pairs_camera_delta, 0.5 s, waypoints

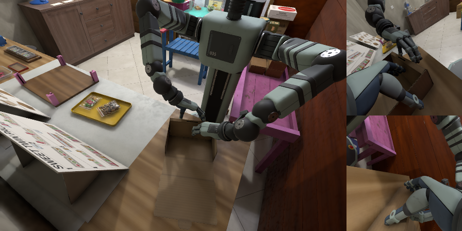R 78 21 709, 13 87 48, 99 -12 -5, 81, tips 13 -10 103, 17 88 104, 3 89 106, -9 89 102. L 136 74 664, 4 42 91, 93 32 -19, 81, tips 13 10 103, 17 -80 106, 3 -89 106, -10 -89 102. Base. Camera 1380, 3 -69 -73

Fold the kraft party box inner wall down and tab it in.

R: position x=+0 y=+1 z=-1 rotation rx=-0.1 ry=+0.2 rz=+0.2 thumb thumb_x=-2 thumb_y=+1 thumb_z=+0 index index_x=+0 index_y=-1 index_z=+1 middle middle_x=+0 middle_y=+0 middle_z=+0 ring ring_x=-4 ring_y=-1 ring_z=+1 | L: position x=+0 y=-9 z=+2 rotation rx=+0.1 ry=+0.4 rz=+0.4 thumb thumb_x=+0 thumb_y=-1 thumb_z=+1 index index_x=+4 index_y=-3 index_z=+0 middle middle_x=+0 middle_y=+1 middle_z=+0 ring ring_x=+0 ring_y=+0 ring_z=+0 | base forward=+0 left=+0 turn_left=+0.0
